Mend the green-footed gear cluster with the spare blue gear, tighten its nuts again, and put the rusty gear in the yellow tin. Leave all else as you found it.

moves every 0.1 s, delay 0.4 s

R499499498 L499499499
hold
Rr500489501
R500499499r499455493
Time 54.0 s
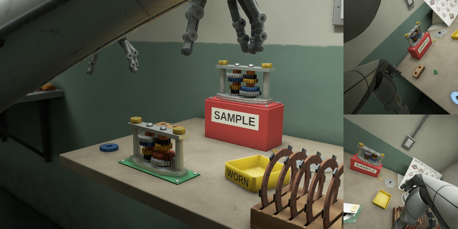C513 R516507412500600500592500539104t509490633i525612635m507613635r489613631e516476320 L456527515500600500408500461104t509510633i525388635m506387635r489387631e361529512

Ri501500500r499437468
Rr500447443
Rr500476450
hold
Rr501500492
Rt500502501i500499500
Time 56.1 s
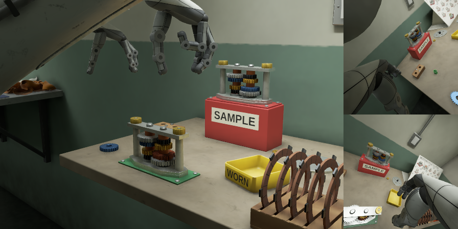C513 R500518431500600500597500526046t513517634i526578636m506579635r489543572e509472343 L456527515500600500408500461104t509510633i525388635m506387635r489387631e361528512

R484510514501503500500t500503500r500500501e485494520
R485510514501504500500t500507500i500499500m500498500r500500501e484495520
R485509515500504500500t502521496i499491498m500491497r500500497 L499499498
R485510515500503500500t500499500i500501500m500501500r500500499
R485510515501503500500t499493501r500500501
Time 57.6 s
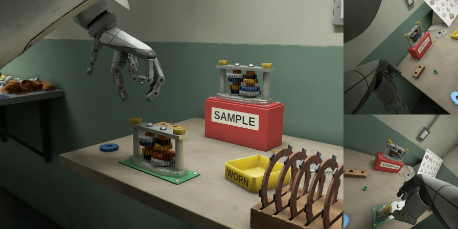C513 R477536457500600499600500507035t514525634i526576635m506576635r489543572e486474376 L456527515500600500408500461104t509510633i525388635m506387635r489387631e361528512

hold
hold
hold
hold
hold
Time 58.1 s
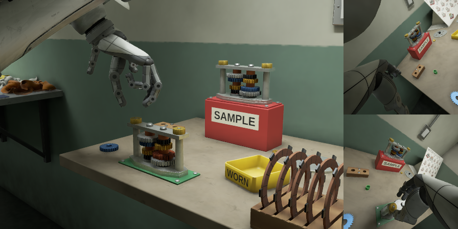C513 R476538458500600500600500506035t514525634i526576635m506576635r489543572e486475377 L456527515500600500408500461104t509510633i525388635m506387635r489387631e361528512

R499498497
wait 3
R501510499
R502520499
R502520499
R500513499
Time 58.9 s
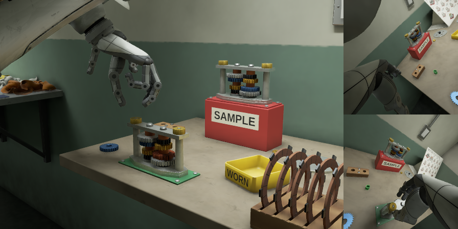C513 R476538457500600500600500506035t514525634i526576635m506576635r489543572e486475377 L456527515500600500408500461104t509510633i525388635m506387635r489387631e361528512

R499508498
R499506498
hold
hold
hold
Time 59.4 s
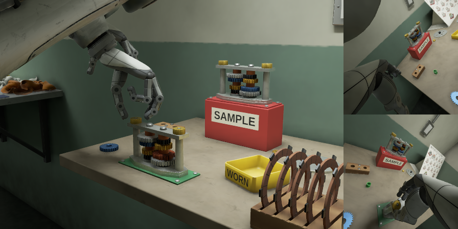C513 R477546457500600500600500506035t514525634i526576635m506576635r489543572e487479378 L456527515500600500408500461104t509510633i525388635m506387635r489387631e361528512

R500499498m501501501
R500498498t500502500i500499500m501500501
Rt501505500i500495500m500496500
R500498499m500495500
Rt501504500i500495500m500495500
Rt500503500i500495500m500495500
Rt500503500i500495500m500495500
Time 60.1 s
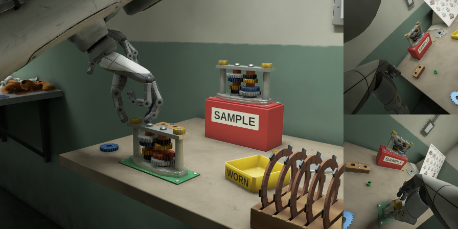C513 R477547457500600500600500506032t515527634i526575635m507575635r489543572e487479379 L456527515500600500408500461104t509510633i525388635m506387635r489387631e361528512

Rt500498500i500495500m500495500
Ri500495500m500495500
Rt500506499i499497499m500497499
Rt502521495i498492497m499492496r500500497
Rt504533488i497486494m499486492
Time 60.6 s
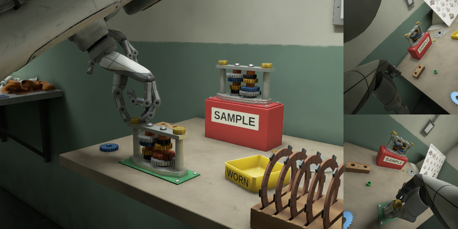C513 R477547457500600500600500506021t515530634i526567636m507567636r489543572e487479379 L456527515500600500408500461104t509510633i525388635m506387635r489387631e361528512

Rt504535485i497483493m499484491r500500497
Rt504535486i497481493m499483492r500500497
Rt503534486r500500497
Rt503534486r500500497
Rt503535485r500501497
Rt503535485r500501497
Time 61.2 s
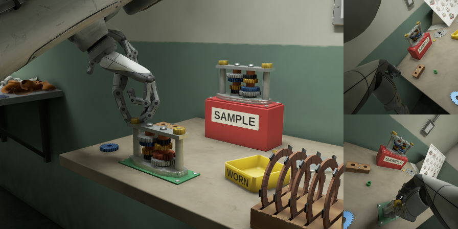C513 R477547457500600500600500506016t516533634i526566635m507565635r489543568e487479378 L456527515500600500408500461104t509510633i525388635m506387635r489387631e361528512

R500499499500497500500t503535485r500501497
R500499499500486500500t503535485r500501497
R500499499500475500500t503535485
R499500499500469500500t503535485r500501499
R499499499501470500500t503535485r500502499
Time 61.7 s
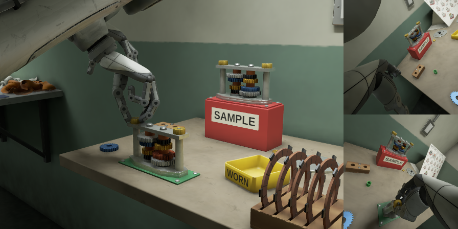C513 R477547457500600500600500508016t516533634i526565635m506564635r489545563e488479378 L456527515500600500408500461104t509510633i525388635m506387635r489387631e361528512

R499499498501481500500t503534485
R499499498500493500500t503534485
Rt502534485
Rt502534485i496481492
R499500499500497500500t502534485
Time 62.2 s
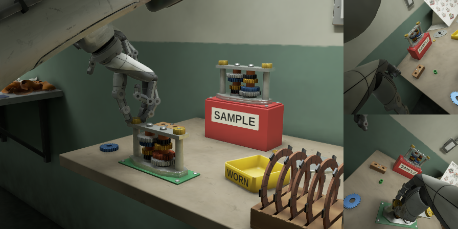C513 R477547457500600500586500552015t516533634i526566636m506564635r489547560e497479369 L456527515500600500408500461104t509510633i525388635m506387635r489387631e361528512

R499500499500483500500t502533486
R499500499500467501500t502534486
R499500498500460501500t502534486
R499500498501458501500t502533486
R498500498501458500500t501533486
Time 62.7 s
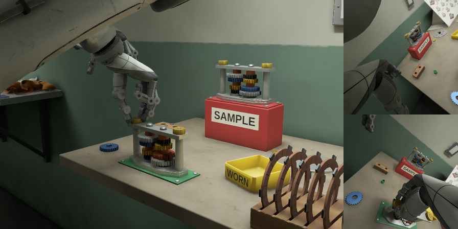C513 R477547457501600500579500561016t516533634i525566636m506564635r489547560e499480367 L456527515500600500408500461104t509510633i525388635m506387635r489387631e361528512

R498500498500461500500t501533486
R499500498500476501500t501533486
R499500498501491501500t501533486
Rt501533486
Rt501533486
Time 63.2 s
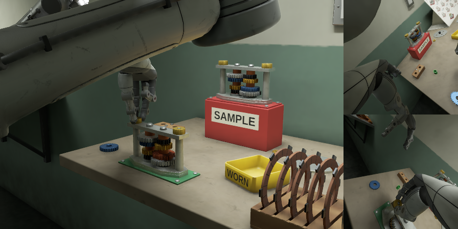C513 R477547457501600500515500599016t516534634i525566636m506564635r489547560e512493355 L456527515500600500408500461104t509510633i525388635m506387635r489387631e361528512

Rt500526490i498485494m500487494
Rt500509497i499495498m500496498
Rt500499500i500501500m500501500
hold
Rt500499500
Ri499500500m500500499
Rt500497500i500502500m500502500
